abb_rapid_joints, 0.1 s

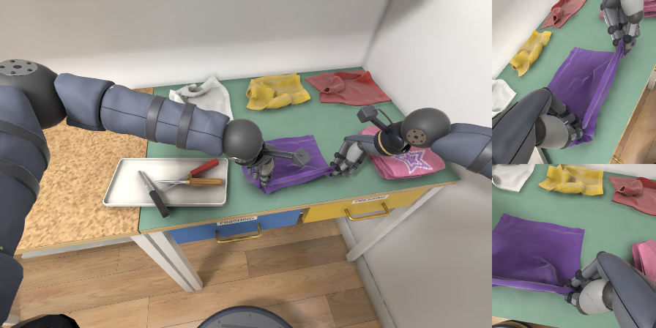R joints 73 60 -86 106 -100 53 -126, 512 -193 848, -30 40 -86, 95 6 -31, 0, tips 15 40 124, 25 49 125, 5 48 126, -13 47 121, -28 49 109. L joints 91 23 -107 112 54 -65 87, 467 -14 848, -16 -5 -99, -95 27 14, 0, tips 14 -40 125, 19 -53 126, 4 -51 125, -12 -47 122, -28 -49 109. Torso joints 639. Base. Head 5 52. Camera 125 6 1344, 61 5 -79, 9 -100 0
T_ROB_R: MoveAbsJ [73.5,59.8,-86.2,105.9,-100.4,53.1,-125.6], vmax, fine, tool0;
T_ROB_R: g_MoveTo 0.0;
T_ROB_R: Set_thumb [15.1,40.4,124.4];
T_ROB_R: Set_index [24.7,48.6,125.2];
T_ROB_R: Set_middle [4.8,47.7,126.0];
T_ROB_R: Set_ring [-12.5,46.9,121.2];
T_ROB_R: Set_little [-28.0,49.2,109.1];
T_ROB_L: MoveAbsJ [90.7,23.0,-106.7,112.4,54.4,-65.1,87.0], vmax, fine, tool0;
T_ROB_L: g_MoveTo 0.0;
T_ROB_L: Set_thumb [13.7,-40.4,125.0];
T_ROB_L: Set_index [19.4,-52.8,126.2];
T_ROB_L: Set_middle [3.6,-50.7,125.5];
T_ROB_L: Set_ring [-12.2,-46.7,121.7];
T_ROB_L: Set_little [-27.7,-49.1,109.4];
Set_torso [639.1];
Set_base [0.0,0.0,0.0];
Set_head [4.9,51.9];

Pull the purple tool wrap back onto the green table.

T_ROB_R: MoveAbsJ [73.5,59.7,-86.3,105.8,-100.6,53.2,-125.6], vmax, fine, tool0;
T_ROB_R: Set_thumb [17.1,61.7,115.4];
T_ROB_R: Set_index [20.1,36.5,119.7];
T_ROB_R: Set_middle [4.6,41.6,122.3];
T_ROB_R: Set_ring [-12.5,46.7,121.1];
T_ROB_R: Set_little [-27.5,49.5,109.1];
T_ROB_L: MoveAbsJ [90.5,23.0,-106.8,112.3,54.2,-64.9,87.0], vmax, fine, tool0;
T_ROB_L: g_MoveTo 0.1;
T_ROB_L: Set_thumb [17.2,-64.3,115.5];
T_ROB_L: Set_index [19.5,-37.2,119.9];
T_ROB_L: Set_middle [4.3,-45.2,122.7];
T_ROB_L: Set_ring [-12.1,-47.5,121.7];
T_ROB_L: Set_little [-27.7,-49.3,109.4];
Set_base [-0.1,0.0,0.0];
